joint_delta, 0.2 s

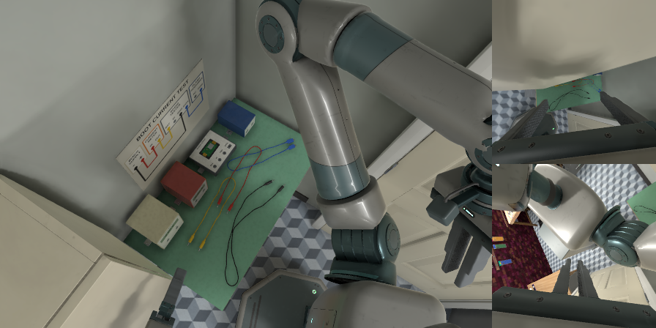R joints 134 37 -19 136 1 71 112, -30 -188 774, -29 41 -87, 43 -75 -50, 16. L joints 118 30 -118 132 -93 25 -88, 452 -46 479, 7 -65 -76, -21 -75 62, 128. Torso joints 909. Base. Camera 301 -71 1311, 6 -38 -92, -98 -22 3

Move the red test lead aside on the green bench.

R451566456495448539536500 B500500500
